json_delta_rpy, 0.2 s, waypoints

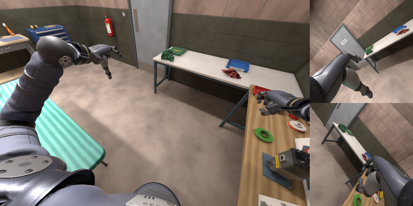R 560 -350 1201, 33 -9 -94, 94 10 32, 11, tips 17 28 106, 18 66 108, 7 43 74, -10 40 66, -22 39 60. L 521 329 1324, 46 -5 -88, -88 8 -47, 96, tips 15 13 123, 24 -106 124, 6 -106 126, -10 -40 66, -22 -39 60. Base. Camera 130 23 1556, 66 19 -73, 27 -96 0

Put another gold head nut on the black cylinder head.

{"right": {"position": {"x": -1.8, "y": -1.0, "z": 0.6}, "rotation": {"roll": 0.0, "pitch": -0.1, "yaw": 0.0}, "grip": 0.12, "thumb": {"thumb_x": -0.1, "thumb_y": -0.1, "thumb_z": 0.0}, "index": {"index_x": -0.7, "index_y": -0.1, "index_z": -0.1}, "middle": {"middle_x": 0.0, "middle_y": -0.1, "middle_z": 0.0}, "ring": {"ring_x": -0.1, "ring_y": 0.0, "ring_z": -0.6}, "little": {"little_x": 0.3, "little_y": 0.0, "little_z": 0.1}}, "left": {"position": {"x": -1.6, "y": -1.5, "z": 2.0}, "rotation": {"roll": 0.1, "pitch": -0.1, "yaw": 0.0}, "thumb": {"thumb_x": 0.0, "thumb_y": 0.1, "thumb_z": 0.3}, "index": {"index_x": 0.0, "index_y": -0.3, "index_z": 0.0}, "middle": {"middle_x": -0.1, "middle_y": 0.3, "middle_z": -0.1}, "ring": {"ring_x": 0.0, "ring_y": -0.1, "ring_z": -0.6}, "little": {"little_x": 0.9, "little_y": -0.1, "little_z": -0.4}}, "base": {"forward": 0.1, "left": 0.0, "turn_left": -6.6}}
